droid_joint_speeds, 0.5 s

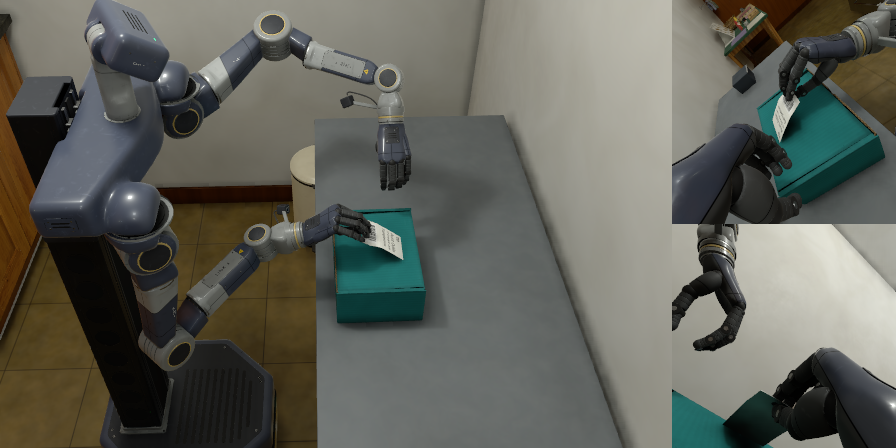R joints -31 1 -14 102 -97 -45 86, 508 -1 968, 93 -1 -38, 38 0 93, 0, tips 15 40 124, 21 51 126, 4 52 125, -13 51 121, -28 49 109. L joints 35 106 -109 60 -31 70 104, 567 149 984, 1 0 -100, -2 100 0, 29, tips 15 -25 124, 21 -69 126, 4 -69 125, -12 -69 121, -27 -72 109. Torso joints 532. Base. Camera 415 -1113 2044, 2 72 -69, 100 -3 0

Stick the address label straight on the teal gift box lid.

[-0.01, -0.05, -0.02, -0.01, -0.05, -0.04, 0.06, 1.00, 0.000, 0.000, 0.000, 0.000, 0.000, 0.000, 0.000, 0.000, 0.000, 0.000, 0.000, 0.000, 0.000, 0.000, 0.000, 0.00, 0.00, 0.00, 0.00, 0.00, 0.00, 0.00, 0.69, 0.000, 0.000, 0.000, 0.000, 0.000, 0.000, 0.000, 0.000, 0.000, 0.000, 0.000, 0.000, 0.000, 0.000, 0.000, 0.000, 0.000, 0.000, 0.000]
